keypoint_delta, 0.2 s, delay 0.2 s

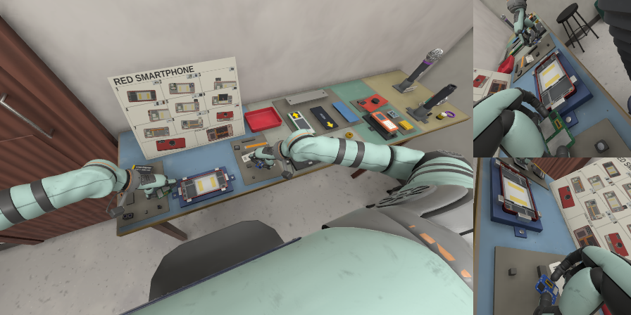R 99 549 313, 1 100 0, -87 0 50, 11, tips 15 23 91, 15 56 92, 5 38 53. L -232 550 205, 0 100 -4, -85 -2 -53, 29, tips 13 -12 91, 13 -68 91, 5 -38 53. Base. Head -20 54. Camera 586, 2 85 53, 100 -2 0

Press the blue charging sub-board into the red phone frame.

R500500500493501510507501488t500504498i501496498m500500500 L530500505526500494478501501t500494498i501506499m500500500 B500500500
